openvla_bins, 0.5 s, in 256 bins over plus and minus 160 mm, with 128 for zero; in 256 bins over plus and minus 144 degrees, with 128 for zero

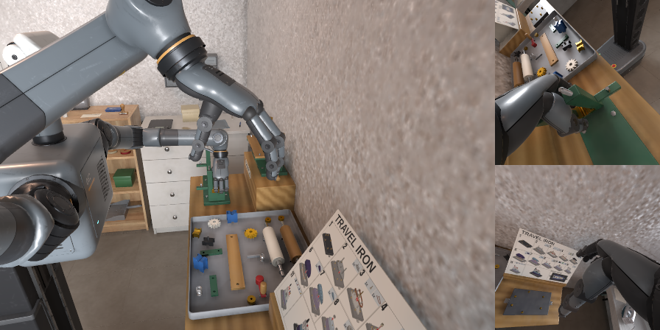R -19 -11 446, -1 90 44, 98 10 -18, 96, tips 17 -13 122, 29 106 123, 6 107 125, -18 107 121. L -132 94 1368, -7 72 69, -15 -69 71, 33, tips 17 -21 123, 26 -70 124, 6 -71 124, -15 -70 121. Base. Camera 775, 1 -90 -44

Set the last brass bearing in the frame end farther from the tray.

128 128 128 128 128 128 255 128 128 128 128 128 128 128 128 128 128 128 128 128 110 120 125 128 128 86 128 128 128 128 127 128 128 128 128 128 128 128 128 128 128
